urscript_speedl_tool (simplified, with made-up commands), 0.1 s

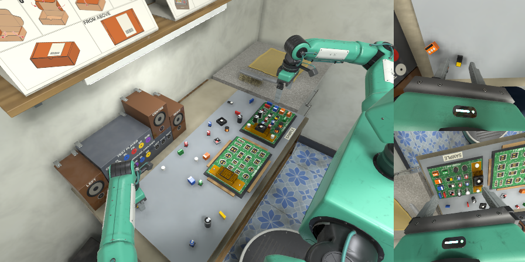R 351 629 805, -1 100 0, -62 0 -78, 110. L -260 820 402, 0 100 0, 63 0 -77, 50. Base. Camera 867, -3 73 68, 100 4 0

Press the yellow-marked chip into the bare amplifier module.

right: speedl(in_tool([0.000, 0.000, 0.000, 0.00, 0.00, 0.00]), a=5)
right: rq_move(0)
left: speedl(in_tool([0.000, 0.000, 0.000, 0.00, 0.00, 0.00]), a=5)
left: rq_move(139)
set_base([0.000, 0.000, 0.00])
